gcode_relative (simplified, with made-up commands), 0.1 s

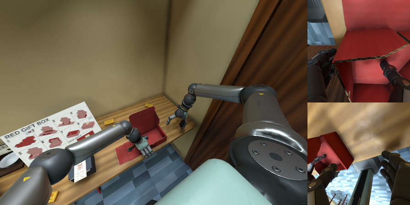R 468 -441 893, 3 36 -93, -44 -83 -34, 99, tips 0 -59 145, 23 58 147, 0 58 147, -23 57 147. L 464 -194 800, -3 -33 -94, 100 -9 0, 96, tips 0 58 145, 23 -56 147, 0 -56 147, -23 -56 147. Base. Camera 125 -47 1549, 64 -39 -66, -52 -86 0

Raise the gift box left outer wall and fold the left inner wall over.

T1 G91 G1 X-6.3 Y9.3 Z0.6 A-1.0 B2.0 C-5.5 S99.8
T2 G91 G1 X0.0 Y0.0 Z0.0 A0.0 B0.0 C0.0 S81.6
